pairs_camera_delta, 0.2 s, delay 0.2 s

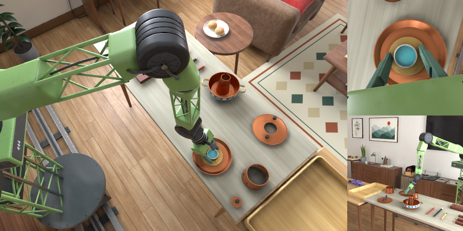R 187 184 1124, 53 61 60, -46 79 -40, 66. Camera 1109, -3 -47 -88

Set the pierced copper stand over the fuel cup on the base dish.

position x=+12 y=-13 z=-43 rotation rx=-0.5 ry=+0.4 rz=+0.4
